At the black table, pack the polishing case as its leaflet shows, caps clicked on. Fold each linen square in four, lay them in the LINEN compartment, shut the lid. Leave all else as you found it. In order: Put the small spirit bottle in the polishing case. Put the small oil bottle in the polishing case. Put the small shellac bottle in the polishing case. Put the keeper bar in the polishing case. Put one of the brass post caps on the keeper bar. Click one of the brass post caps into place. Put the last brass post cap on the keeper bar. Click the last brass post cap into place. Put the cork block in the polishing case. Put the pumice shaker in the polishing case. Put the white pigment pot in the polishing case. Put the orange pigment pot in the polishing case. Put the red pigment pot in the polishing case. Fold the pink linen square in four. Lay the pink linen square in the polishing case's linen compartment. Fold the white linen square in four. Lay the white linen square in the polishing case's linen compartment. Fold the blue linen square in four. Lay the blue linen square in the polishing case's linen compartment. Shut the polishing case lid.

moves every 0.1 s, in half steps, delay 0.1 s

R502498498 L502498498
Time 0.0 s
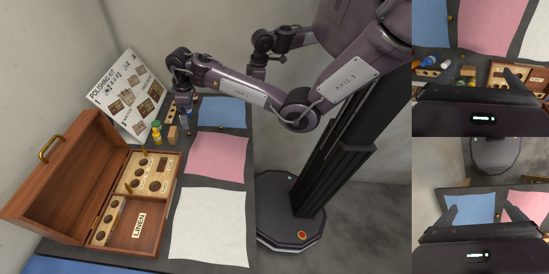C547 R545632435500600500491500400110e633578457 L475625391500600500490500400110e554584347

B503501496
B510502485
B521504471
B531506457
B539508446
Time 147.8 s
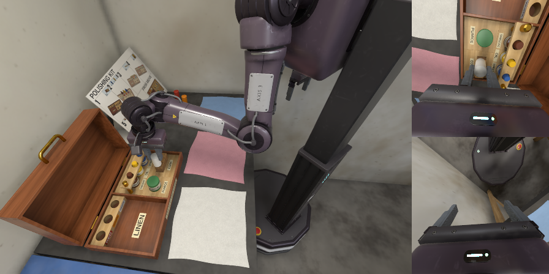C547 R598646447500600500420500440110e675569407 L444642352500600500400500510028e526602347

L472498404e481506528
L474500404e470504523
L470500409e460500515
L464500417e452498511
L449502441e440492507
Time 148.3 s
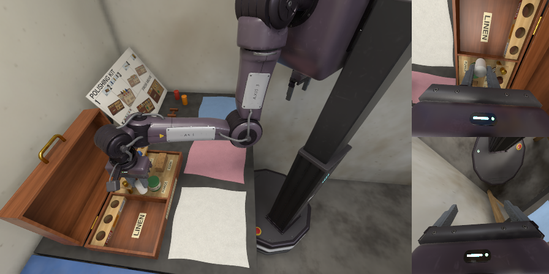C547 R598647447500600500420500440110e675569406 L436643326500600501400500510028e517603353

L431508469
L414512496
L406516512
L420518515
L442522513500498502500
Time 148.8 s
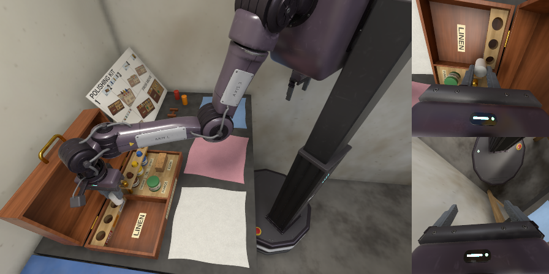C547 R598646447500600500420500440110e675569406 L416647324501600500400501510028e499598355

L470526507
L492524502
L502514500
hold
hold
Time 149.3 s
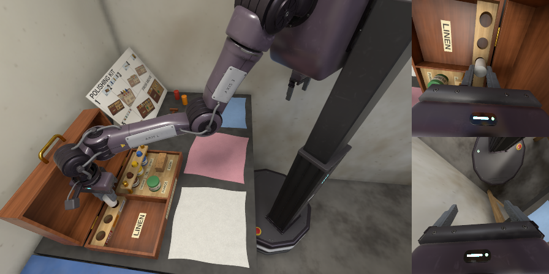C547 R598646447500600500420500440110e674569406 L410653325500600501400500509028e492595358

hold
hold
hold
L504496502
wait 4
L504502500
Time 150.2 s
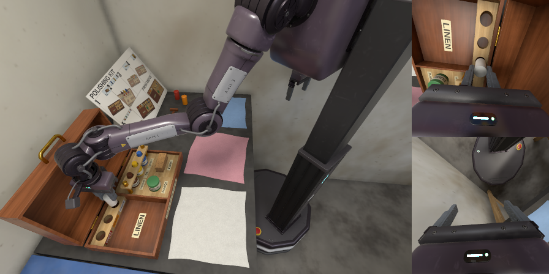C547 R598646447500600500420500440110e674569406 L410652325500600500400500509028e492596358

L504506500
L504506500
L504506500
L504506500
L502506500
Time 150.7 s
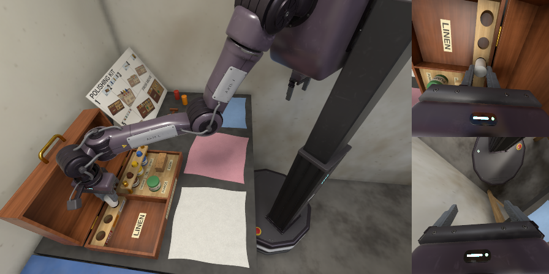C547 R598646447500600500420500440110e674569406 L410654325500600501400500509028e492596358

L502506500
L502506500
L502506500
L502506500
L504504500
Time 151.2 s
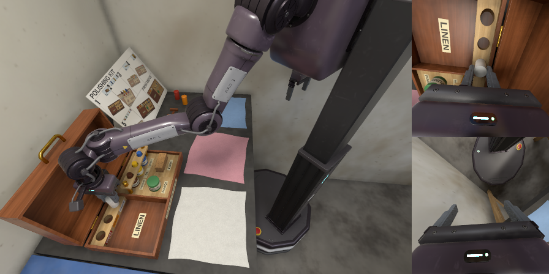C547 R598646447500600500420500440110e674569406 L410657325500600501400500509028e492596359

L504504500
L502506500
L502506500
L502506500
L502506500
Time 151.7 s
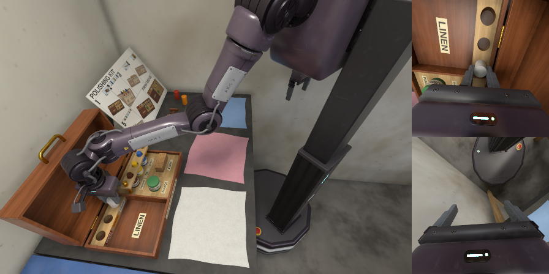C547 R598646447500600500420500440110e674569406 L410659325500600501400500509028e491596360

L502506500
L502504500
L502504500
L504504500
L504504500
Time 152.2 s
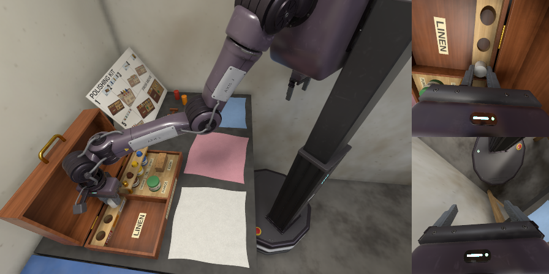C547 R598646447500600500420500440110e674569406 L410660325500600500400500509027e491595360

hold
L502498500
hold
hold
hold
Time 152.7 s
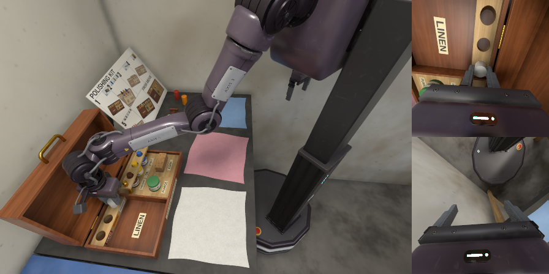C547 R598647447500600500420500440110e675569407 L410660325500600501400500509027e491595360

hold
hold
L504498500500500500511
hold
hold
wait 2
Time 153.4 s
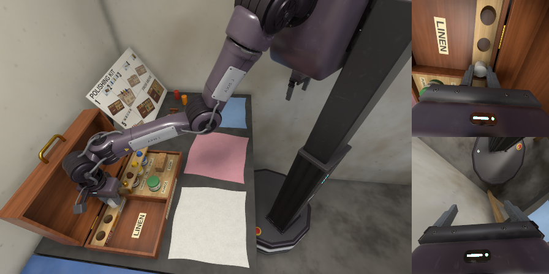C547 R598646447500600500420500440110e674569406 L410660325500600500400500509039e491596360

hold
hold
L502476500
L504452498
L514436498
L532432501
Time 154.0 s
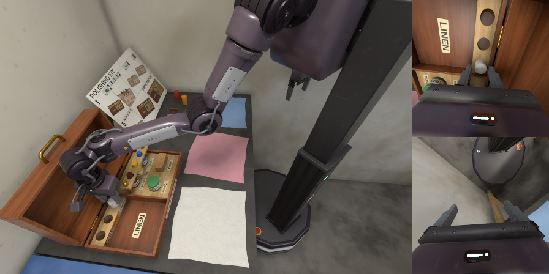C547 R598646447500600500420500440110e674569406 L411654325500600500400500509039e494596358

L560446507
L584466510
L590480518
L583484531
L563492557e568512497
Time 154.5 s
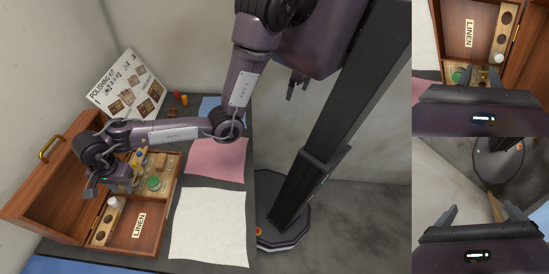C547 R598646447500600500420500440110e675569406 L429643328499600500400499509039e514603356

L543500579500500498503
L532504593
L528504598
L528504598
L528504598500500500505
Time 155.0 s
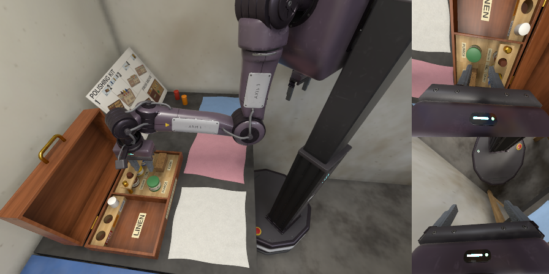C547 R598646447500600500420500440110e675569407 L439643349500600500400500509039e524604356

L528502598
L528504596
L526504598502500500500e502498492
L526504598e492498492
L526502598
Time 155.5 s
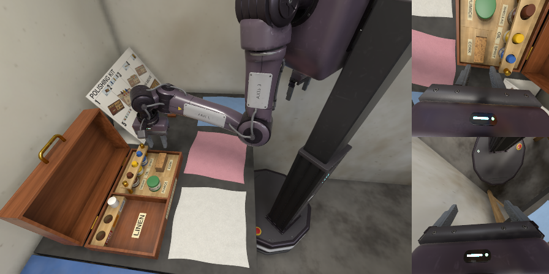C547 R598646447500600500420500440110e675569407 L446644376500600500400500509044e528604354

L526502596502500500503
L524504596
L522506598500502500500
L518508598
L514510598502504500500
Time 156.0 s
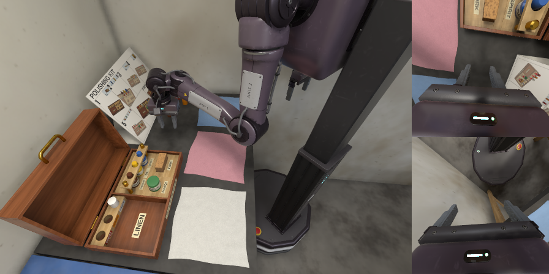C547 R598647447500600500420500440110e675569406 L453646406500600499400500510047e521604356

L512510600502504500500
L514510600502504500500
L514510598500504500500
L514510598500504500500
L512510598502504500500
